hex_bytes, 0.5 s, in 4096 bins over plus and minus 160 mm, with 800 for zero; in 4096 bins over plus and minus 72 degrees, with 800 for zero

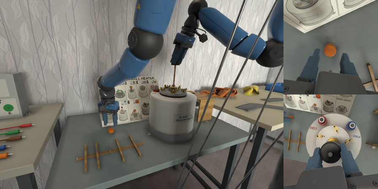R 173 12 673, -24 94 25, 73 0 69, 40. L -158 339 634, 2 99 12, 98 0 -21, 44. Base. Camera 394, 1 27 96, 100 -2 0

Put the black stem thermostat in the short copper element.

715803A67800800800AD4800800800800800800879800800800
